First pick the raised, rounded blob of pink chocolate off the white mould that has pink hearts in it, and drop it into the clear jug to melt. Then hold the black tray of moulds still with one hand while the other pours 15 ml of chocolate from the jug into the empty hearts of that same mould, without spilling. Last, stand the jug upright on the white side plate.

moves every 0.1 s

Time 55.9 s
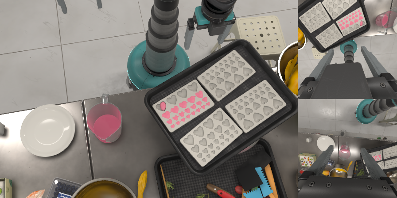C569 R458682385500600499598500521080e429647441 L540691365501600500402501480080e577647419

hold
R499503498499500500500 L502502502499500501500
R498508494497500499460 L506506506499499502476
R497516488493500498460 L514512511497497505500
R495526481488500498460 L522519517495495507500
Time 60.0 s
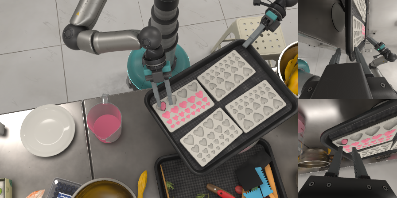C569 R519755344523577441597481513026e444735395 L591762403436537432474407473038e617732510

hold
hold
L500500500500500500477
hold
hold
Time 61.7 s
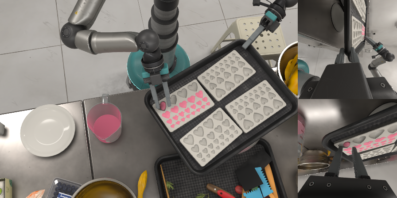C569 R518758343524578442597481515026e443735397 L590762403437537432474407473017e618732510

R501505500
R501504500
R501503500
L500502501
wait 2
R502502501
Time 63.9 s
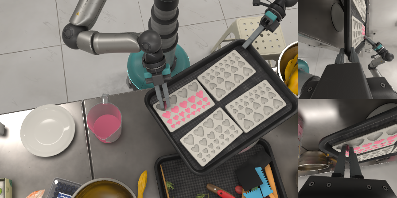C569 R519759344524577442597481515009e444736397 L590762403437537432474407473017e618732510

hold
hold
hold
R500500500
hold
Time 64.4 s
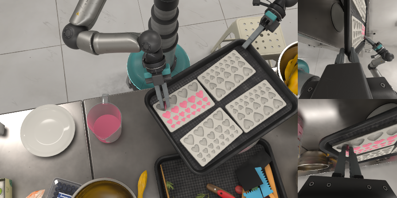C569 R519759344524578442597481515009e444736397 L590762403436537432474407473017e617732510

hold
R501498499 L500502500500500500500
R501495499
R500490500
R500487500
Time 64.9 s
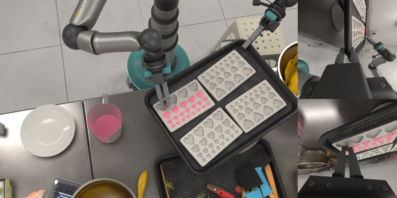C569 R519757344524578442597481515008e444735396 L590762403436537432474407473017e618732510

R500486500
R500488500
R500493500
hold
hold
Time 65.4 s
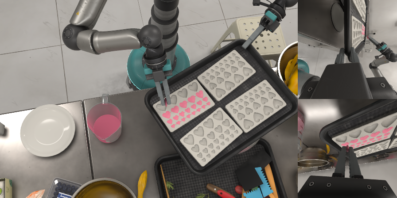C569 R519752344524578442597481515008e445733394 L590762403436537432474407473017e618732510

hold
R494499498502500501500
R487498497505500502500
R476498495509500504500
R467499494513500506500
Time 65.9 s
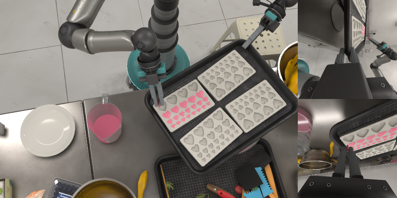C569 R514752343522582448598483513008e442730394 L590762403436537432474407473017e617732510

R457498492518501507500e491484498
R451499492521501508500e492482497
R450502492521501508500e490476497
R452504492519501508500e490473497
R454507492517501507500e493476497
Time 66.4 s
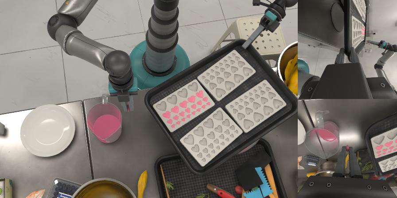C569 R486752338507598483600494506008e437719393 L590762403436537432474407473017e617732510

R457510492514501506500e494481499
R463512493511501505500e497488499
R469511494508500504500
R479508497505500503500
R487505498503500502500
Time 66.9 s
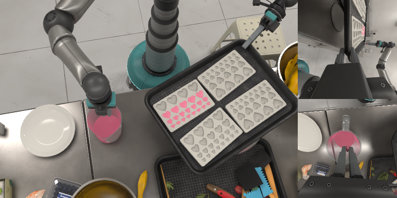C569 R470757336501600499600499505008e435713392 L590762403436537432474407473017e617732510

hold
R499501499
hold
hold
R500504499
R500509498500501500500
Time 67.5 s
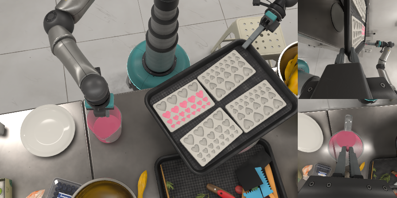C569 R468759335500600500600500505008e435713392 L590762403436537432474407473017e617732510

R500516497
R499522496
R499526495
R499524495
R499519497
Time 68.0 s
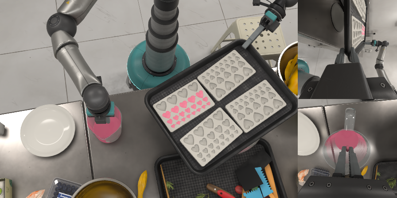C569 R468769333500600500600500504008e437717392 L590762403436537432474407473017e617732510

R499512498499501500520
hold
R500501499
hold
hold
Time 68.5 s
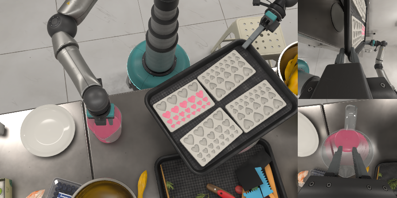C569 R467773332500600499600500504028e437718393 L590762403436537432474407473017e617732510

hold
hold
hold
hold
R500493501
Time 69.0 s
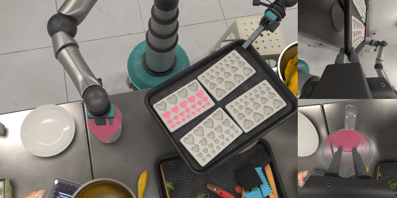C569 R468772332500600499600500504028e437718393 L590762403436537432474407473017e617732510

R499485504
R499475508
R499470514501499501524
R499473525
R498483535
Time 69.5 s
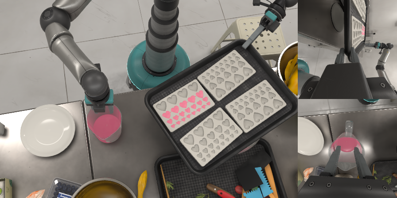C569 R467759341499600500600501504043e432714395 L590762403436537432474407473017e618732510

R497494540
R497502539
R499506529
R500506517
R500504508
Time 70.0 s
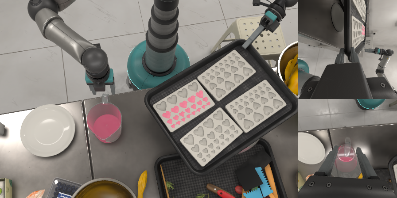C569 R466760356500600500600500504052e422713405 L590762403437537432474407473017e618732510

hold
hold
hold
hold
hold
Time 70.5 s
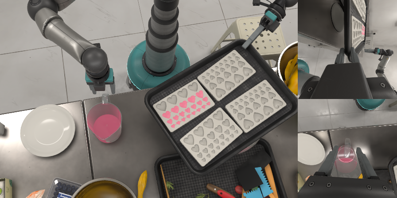C569 R466761357500600500600500504052e422713406 L590762403437537432474407473017e618732510

R500500498
hold
hold
hold
R501505500
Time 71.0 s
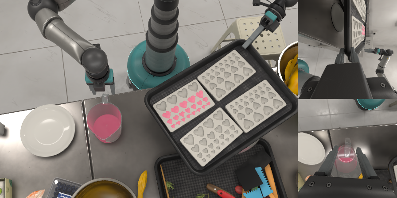C569 R466761356500600500600500504052e422713405 L590762403437537432474407473017e618732510

R501510501
R501518501
R500524501500499500500
R501526501
R500523500
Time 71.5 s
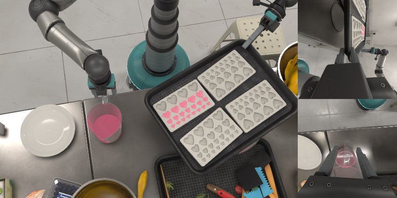C569 R467772357500600500600500505052e422716407 L590762403437537432474407473017e617732510

R501517500
R500511500
hold
R500501500
hold
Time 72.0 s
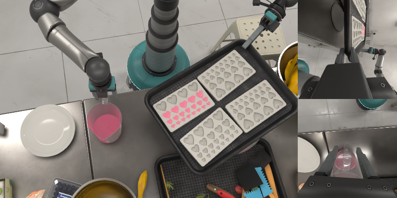C569 R467776357500600500600500505052e422717407 L590762403437537432474407473017e617732510

R501500500499500500460
R501500500499500500460
R500500499500500500460
R500500499500500500460
hold
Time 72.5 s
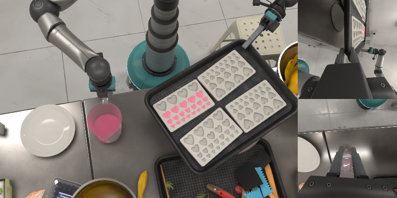C569 R467776357500600500600500505022e422717407 L590762403436537432474407473017e617732510

hold
hold
hold
hold
hold
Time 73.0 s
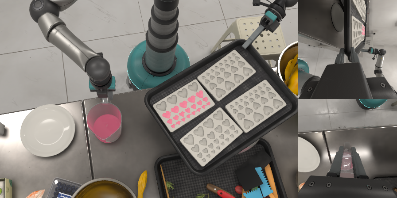C569 R467776357500600500600500505022e422717407 L590762403436537432474407473017e617732510

hold
hold
R500493500
R500484500
R500471498
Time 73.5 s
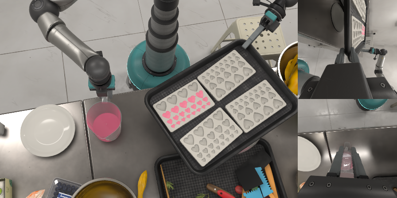C569 R467772357500600501600500505022e422716407 L590762403437537432474407473017e617732510

R500462499
R500466499
R500477499
R500488500
hold
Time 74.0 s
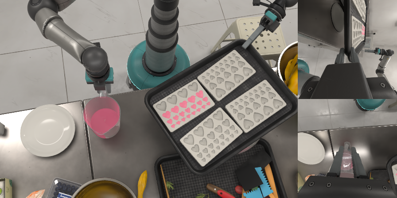C569 R467759357500600501600500505022e422713405 L590762403436537432474407473017e617732510

hold
hold
hold
hold
R500499499498500500500
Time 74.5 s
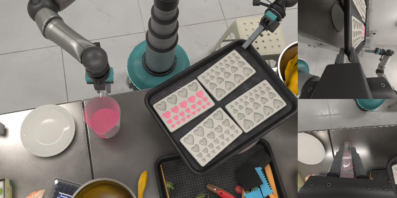C569 R467760357500600501600500505022e422713405 L590762403437537432474407473017e617732510

hold
hold
R503493499498503500500
R506485499498506500500
R510473498498511499500
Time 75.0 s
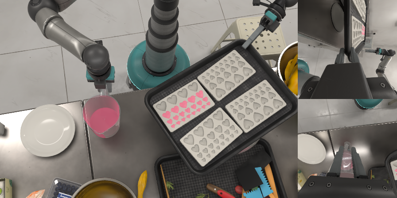C569 R468757357500600500600500501022e423712405 L590762403437537432474407473017e617732510

R514463498499516499500e510487486
R518456497499520500500e513477482
R524452497498522500500e515469481 Le500500501
R529454497498523499500e519467480 Le500501501
R534458496500523498500e524466480
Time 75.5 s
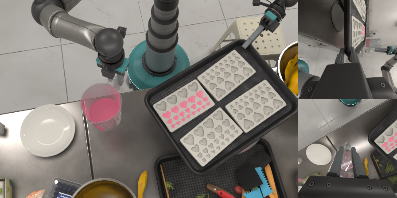C569 R480733355500600500592500460022e430700395 L590762403437537432474407473017e618732510

R540466495502523497500e526466482
R544473495504522495500e528467484
R546479496507520493500e528470487
R547483495508519491500e528474489
R547485494509519490500e527483490
